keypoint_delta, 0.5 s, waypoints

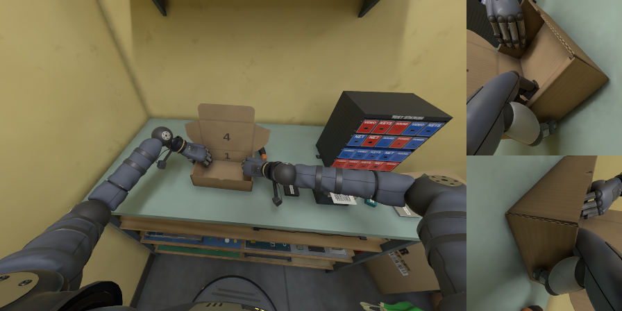R 85 539 448, 12 65 75, -99 7 10, 3, tips 19 38 123, 21 57 124, 4 56 124, -12 55 121, -28 55 110. L -146 549 474, 6 96 28, -99 2 13, 22, tips 15 -29 123, 21 -68 125, 4 -66 125, -13 -64 122, -28 -64 110. Base. Head 7 46. Camera 571, 0 72 70, 100 0 0

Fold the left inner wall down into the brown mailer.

R501503501495500500503499499t505537478i499481491m501488494r501498499l500500500 L495502501523500497478501503t503477492i500515496m500509497r500503499l500501500 B500500500
